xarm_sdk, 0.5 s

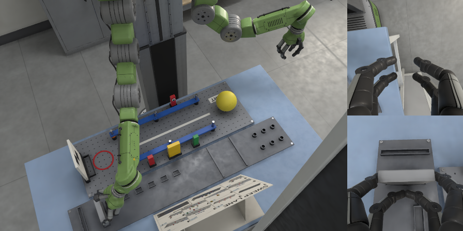R 559 -545 45, 1 -57 -82, -100 -1 0, 93, tips 18 -52 146, 18 57 146, -18 5 140, -18 -6 140. L 257 533 141, 0 0 -100, 14 99 0, 32, tips 18 24 147, 18 -24 146, -18 -24 147, -18 24 146. Base. Camera 1010 -371 1325, -49 18 -85, 42 91 -5
right.set_servo_cartesian([559.4, -544.9, 45.2, -179.9, -35.0, -89.6])
right.set_gripper_position(629)
right.move_thumb(18.4, -52.1, 146.1)
right.move_index(18.4, 57.2, 146.5)
right.move_middle(-18.4, 5.5, 140.2)
right.move_ring(-18.4, -5.6, 140.1)
left.set_servo_cartesian([257.5, 532.6, 140.7, 179.9, -0.2, 172.1])
left.set_gripper_position(213)
left.move_thumb(18.0, 23.7, 146.6)
left.move_index(18.4, -23.9, 146.4)
left.move_middle(-18.4, -24.0, 146.5)
left.move_ring(-18.4, 23.6, 146.3)
base.move(0.0, 0.0, 0.0)

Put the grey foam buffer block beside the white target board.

right.set_servo_cartesian([558.3, -545.0, 66.6, -180.0, -35.0, -89.6])
right.set_gripper_position(528)
right.move_thumb(18.4, -21.9, 142.5)
right.move_index(18.4, 14.0, 141.6)
right.move_middle(-18.4, -5.5, 135.0)
right.move_ring(-18.4, 5.2, 134.9)
left.set_servo_cartesian([257.3, 532.6, 140.7, 179.9, -0.2, 172.1])
left.set_gripper_position(211)
left.move_index(18.4, -24.0, 146.4)
left.move_middle(-18.4, -23.5, 146.4)
left.move_ring(-18.4, 23.0, 146.2)
base.move(-0.2, -0.2, 0.0)
